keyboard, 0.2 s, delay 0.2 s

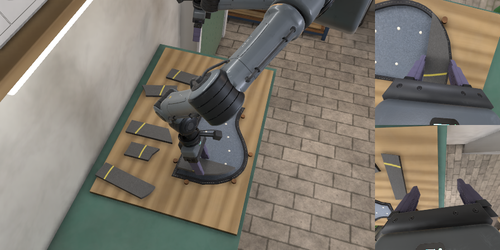R 70 976 1305, -5 100 -1, 13 2 99, 94. L 77 1045 680, 33 94 -10, -30 0 -95, 57. Base. Camera 1111, 2 78 63, 100 -3 0

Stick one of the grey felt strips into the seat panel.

L> f1 x10
